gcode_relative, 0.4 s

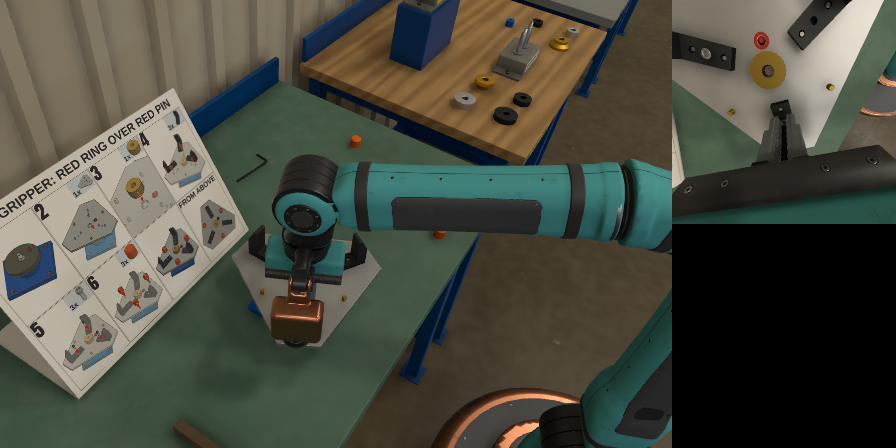R 445 396 95, 0 0 -100, -63 -78 0, 9. Base. Camera 5 715 832, 53 -45 -72, -57 -82 8

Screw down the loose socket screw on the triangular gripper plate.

G91 G1 X0.2 Y0.3 Z-0.2 A0.2 B-0.4 C-47.9 S0.0
